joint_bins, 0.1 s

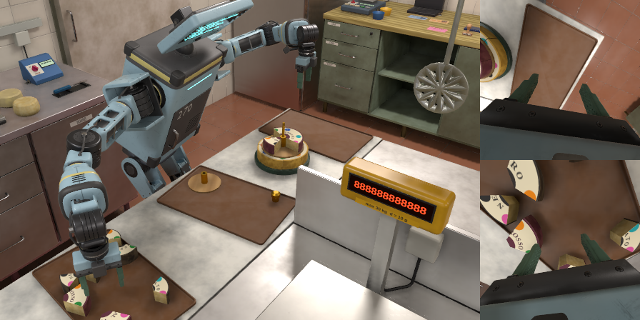R joints 128 82 -118 44 100 -83 2, 342 -795 68, 0 0 -100, 66 75 0, 78. L joints 125 71 -85 110 101 -105 40, 427 383 212, 0 -1 -100, 1 100 -1, 81. Torso joints 446. Base. Camera 1064 -1367 1003, -40 74 -54, 88 47 -1

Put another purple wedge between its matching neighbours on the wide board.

128 128 128 128 128 128 128 182 128 128 128 128 128 128 128 189 128 125 120 123
